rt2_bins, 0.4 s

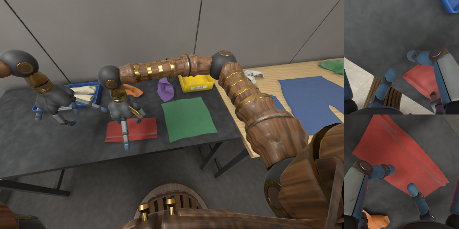R 509 133 74, 0 0 -100, 8 100 0, 44, tips 0 -32 179, 146 0 157, 0 32 178, -146 0 158. L 550 388 129, 0 0 -100, 100 0 0, 40, tips 0 30 179, 146 0 157, 0 -30 179, -146 0 158. Base. Head -10 54. Camera 108 -9 652, 58 -10 -81, -17 -99 0

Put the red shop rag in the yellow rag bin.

0 127 137 103 128 128 131 197 128 128 128 128 128 128 128 128 128 128 128 128 128 128 128 128 128 128 202 128 128 128 128 128 128 128 128 128 128 128 128 128 128 128 128 128
